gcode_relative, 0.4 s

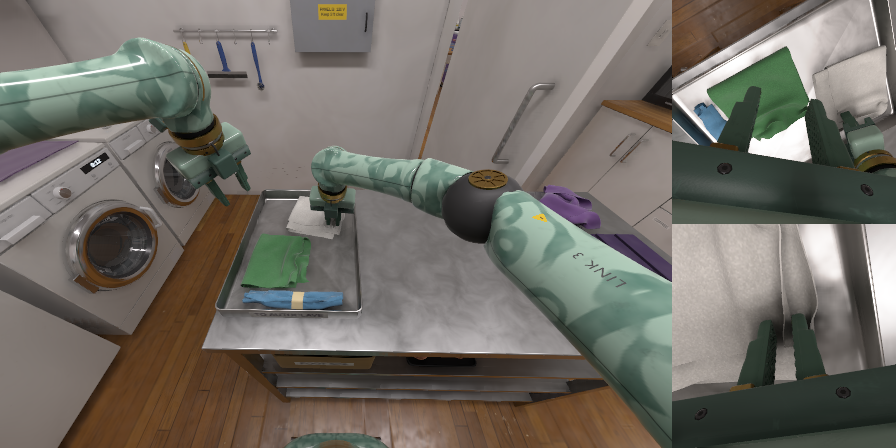R 630 8 23, 21 0 -98, -10 -99 -2, 16. L 530 206 202, 23 0 -97, 74 -65 18, 41. Base. Head 0 45. Camera 163 0 477, 71 0 -71, 0 -100 0

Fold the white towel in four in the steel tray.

T1 G91 G1 X0.5 Y0.2 Z0.6 A0.0 B0.0 C0.0 S2.3
